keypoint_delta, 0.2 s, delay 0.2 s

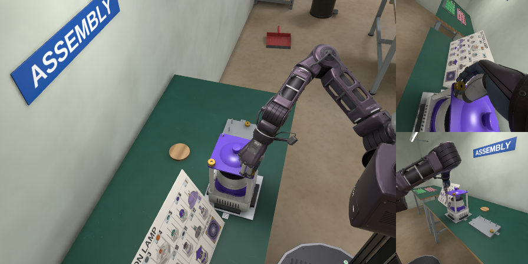R 141 868 605, 0 100 1, -72 0 -70, 18, tips 13 25 104, 20 54 105, 5 57 105, -8 33 53, -18 33 48. Base. Camera 1124, -3 74 67, 100 3 0

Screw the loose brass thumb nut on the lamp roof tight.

R498499500497500473506500527t500511497i498492497m500495498r500500497l500500497 B500500500
